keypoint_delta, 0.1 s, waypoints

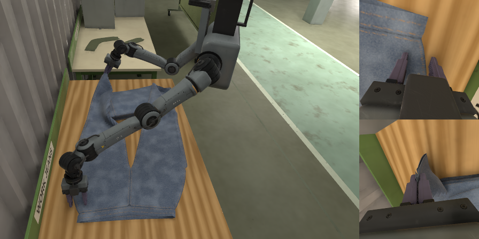R -389 862 1450, -47 88 -6, 88 47 11, 7. L -321 993 578, 6 97 -23, -97 1 -23, 47. Base. Camera 1810, 7 64 77, 99 -12 0

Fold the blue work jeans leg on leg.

R501500501503502500495497499 L504505501512500503485500495 B500500500
